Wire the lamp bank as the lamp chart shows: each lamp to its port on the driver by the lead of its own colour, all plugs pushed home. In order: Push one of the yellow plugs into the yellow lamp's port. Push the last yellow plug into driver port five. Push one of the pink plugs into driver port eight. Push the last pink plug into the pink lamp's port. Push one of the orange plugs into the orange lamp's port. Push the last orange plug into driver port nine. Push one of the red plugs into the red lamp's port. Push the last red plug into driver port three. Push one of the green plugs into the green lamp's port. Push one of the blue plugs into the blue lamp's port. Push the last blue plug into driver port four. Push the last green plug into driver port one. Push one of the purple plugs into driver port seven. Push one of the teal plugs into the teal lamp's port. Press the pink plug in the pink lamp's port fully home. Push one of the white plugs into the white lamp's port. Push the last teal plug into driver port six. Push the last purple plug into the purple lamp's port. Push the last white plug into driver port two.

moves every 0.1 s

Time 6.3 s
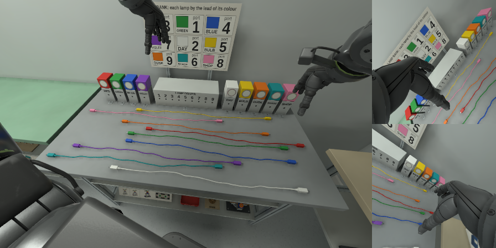C546 R571556325500600500540500591081t513490603i518589604m503590605r489590602l476588586e603507239 L477536364500600500460500409080t513510603i518411604m503410605r489410602l476412586e409503296 E524546

R500499499 L500499498
hold
Li501500500r500509501l500502501
Lm501500500r500536496l502520506
R500500498 Li502500500m502500500r502554473l505545497
Lr502545457l506552473
Lr502521461l504533460
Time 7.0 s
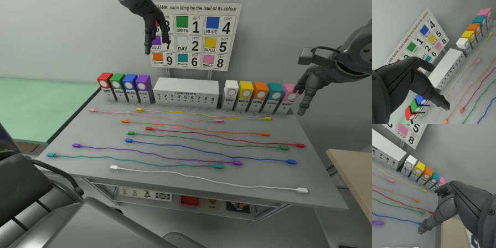C546 R571556325500600500540500591081t513490603i518589604m503590605r489590602l476588586e603507239 L477536364500600500460500409080t513510603i520411604m505410605r491464578l481457583e409503295 E524546

Ll502511468
Ll500500488
Lr500500498l501500498
Lr500500498l500500498
Ri501500500r500491501l500498501
Rm501500500r500464495l502480506
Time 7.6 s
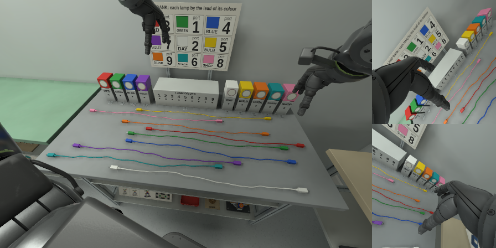C546 R571556324500600500540500591081t513490603i518589604m503590605r489584603l476586587e603507239 L477536364500600500460500409080t513511603i520411604m505410605r491467557l482468551e409503295 E524546

Ri502500500m502500500r502446473l505455497 Lr500499499
Rr502456456l506448473
Rl504467460
Rl502489468
Rl500500488
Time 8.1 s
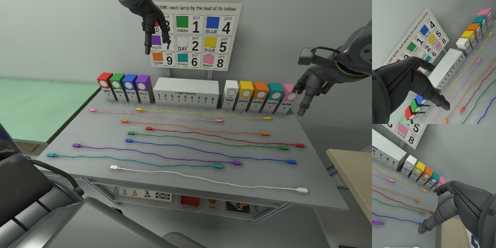C546 R571556324500600500540500591081t513489603i520589604m505590605r491533560l482532553e603507239 L477536364500600500460500409080t513511603i520411604m505410605r492466556l482468550e409503295 E524546

Rr500500498l501500498
R500497499r500500498l500500498 L500498499
R500492499e500493501 L500493499e501493501
R500485499r500500498e500486501 L500485499e501485501
R500477498e500478501 L500476498e501477501
R500470498e500474500 L500469498e502473501
